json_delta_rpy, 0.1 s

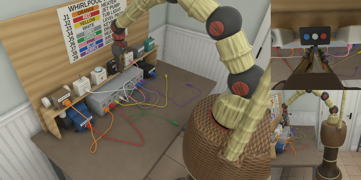R 726 -62 1088, 0 -1 -100, 1 -100 1, 16. Base. Camera 1 693 1777, 48 -60 -64, -78 -62 -1

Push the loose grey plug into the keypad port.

{"arm": {"position": {"x": 2.0, "y": 0.0, "z": -0.1}, "grip": 0.00}}
